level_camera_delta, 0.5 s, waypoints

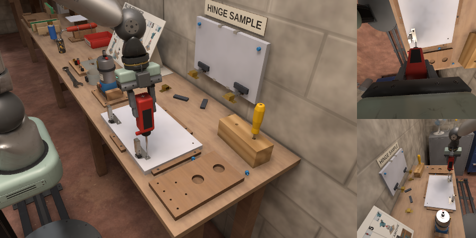R -89 422 627, 11 98 -17, 88 -1 48, 42. Camera 624, 1 58 81, 100 -1 0

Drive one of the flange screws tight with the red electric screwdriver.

R499506501502500502490
